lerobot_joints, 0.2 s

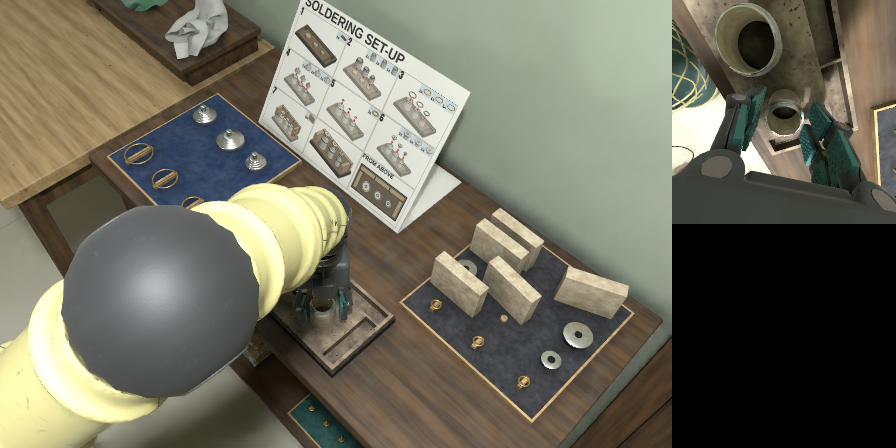R joints 155 31 3 121 -46 -42 -15, 611 -356 71, 0 0 -100, 67 -75 0, 53. Torso joints 505. Camera 199 -687 977, 49 36 -79, 60 -80 0
{"j1.pos": 154.6, "j2.pos": 30.6, "j3.pos": 3.1, "j4.pos": 120.6, "j5.pos": -46.0, "j6.pos": -42.1, "j7.pos": -15.2, "grip.pos": 47, "t1.pos": 504.7}

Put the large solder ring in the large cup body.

{"j1.pos": 157.4, "j2.pos": 30.8, "j3.pos": 4.0, "j4.pos": 120.1, "j5.pos": -44.3, "j6.pos": -45.7, "j7.pos": -16.2, "grip.pos": 47, "t1.pos": 504.3}
